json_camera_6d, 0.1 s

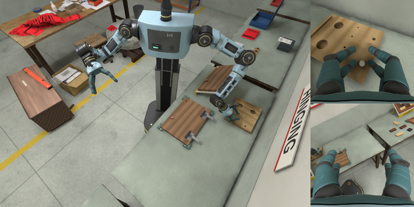R -274 -97 881, 51 86 0, -86 50 -7, 112, tips 19 -66 131, 19 66 131, -19 66 131, -19 -66 131. L 567 93 1158, 76 50 41, -23 80 -56, 27, tips 19 21 131, 19 -22 131, -19 -22 131, -19 21 132. Base. Camera 1067, -3 -58 -81
{"right": {"position": [-0.274, -0.097, 0.881], "rotation": [0.055, -0.037, -0.998, -0.861, 0.504, -0.066], "gripper": 0.112, "thumb": [0.019, -0.066, 0.131], "index": [0.019, 0.066, 0.131], "middle": [-0.019, 0.066, 0.131], "ring": [-0.019, -0.066, 0.131]}, "left": {"position": [0.567, 0.093, 1.158], "rotation": [0.605, -0.336, -0.722, -0.226, 0.797, -0.560], "gripper": 0.027, "thumb": [0.019, 0.021, 0.131], "index": [0.019, -0.022, 0.131], "middle": [-0.019, -0.022, 0.131], "ring": [-0.019, 0.021, 0.132]}, "base": [0.000, 0.000, 0.000]}

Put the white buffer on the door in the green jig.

{"right": {"position": [-0.274, -0.097, 0.881], "rotation": [0.053, -0.037, -0.998, -0.861, 0.505, -0.065], "gripper": 0.112, "thumb": [0.019, -0.066, 0.131], "index": [0.019, 0.066, 0.131], "middle": [-0.019, 0.066, 0.131], "ring": [-0.019, -0.066, 0.131]}, "left": {"position": [0.567, 0.099, 1.165], "rotation": [0.605, -0.335, -0.722, -0.227, 0.797, -0.560], "gripper": 0.018, "thumb": [0.019, 0.016, 0.131], "index": [0.019, -0.016, 0.131], "middle": [-0.019, -0.017, 0.131], "ring": [-0.019, 0.015, 0.132]}, "base": [0.000, 0.000, 0.000]}
